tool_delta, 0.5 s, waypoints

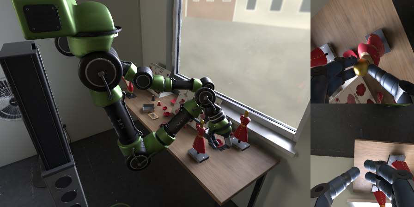R 255 550 602, 13 98 11, -66 0 75, 7, tips 0 -13 145, 12 11 146, -12 11 147. L 270 658 940, 30 95 -2, -95 30 4, 16, tips 0 17 144, 12 -17 146, -12 -17 146. Base. Camera 1737, -1 49 87, 100 2 0

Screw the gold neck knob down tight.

R500500500500500500501t500500500i500500501m500500500 L497498500499543634485t500494498i500505498m500505498 B500500500
